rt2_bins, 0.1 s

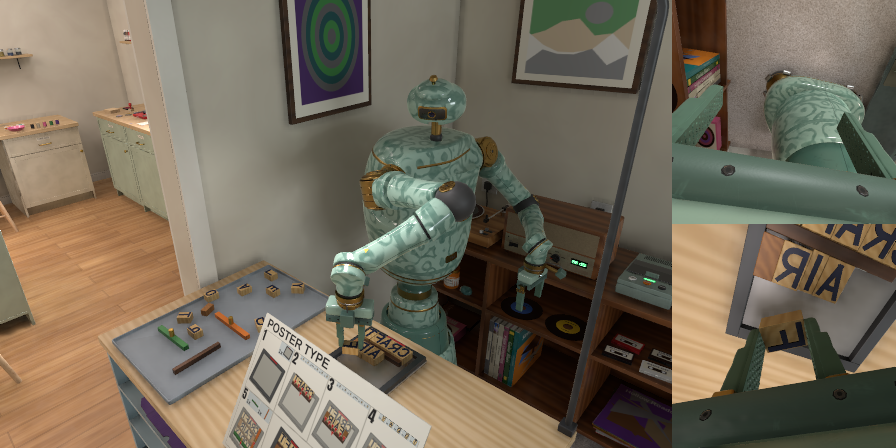R 244 -525 939, -1 0 -100, 80 60 -1, 39. L 331 207 762, 0 0 -100, 0 -100 0, 110. Base. Camera 962 -1146 1711, -70 57 -42, 65 76 -4

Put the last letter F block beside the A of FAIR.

0 135 136 127 128 127 162 186 128 128 128 128 128 128 0 128 128 128
